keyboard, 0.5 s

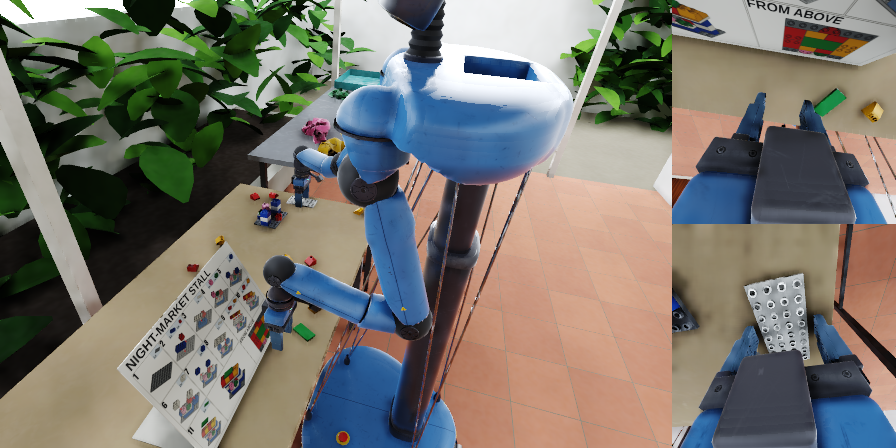R -111 884 1530, 0 100 0, 28 0 96, 80. L -102 811 683, 0 100 0, 28 0 96, 50. Base. Camera 898, 3 55 83, 100 -5 0

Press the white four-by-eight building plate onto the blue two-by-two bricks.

R> d1 f1 x47
